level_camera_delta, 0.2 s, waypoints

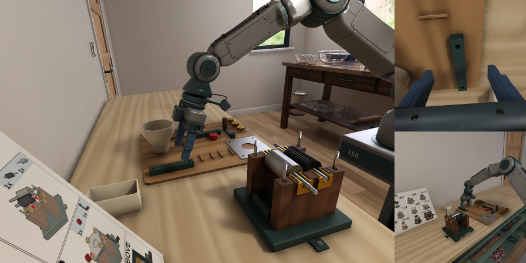R -58 270 529, -31 95 -10, 30 0 -95, 76. Base. Camera 342, -2 39 92, 100 6 0

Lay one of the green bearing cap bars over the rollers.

R476521493500500500460 B500500500
